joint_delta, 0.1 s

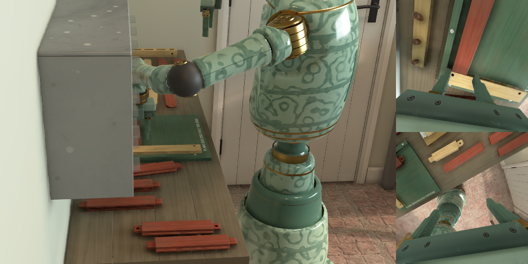R joints 101 63 -78 135 -120 124 -149, 334 -242 285, 0 0 -100, 0 -100 0, 110. L joints 80 40 -95 94 102 -89 12, 488 205 55, 1 0 -100, -94 -33 -1, 51. Torso joints 345. Base. Camera 102 1762 867, 11 -89 -44, -99 -14 4

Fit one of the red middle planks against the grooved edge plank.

R500500500501500500500500 L496604494587484513581503 B500500500
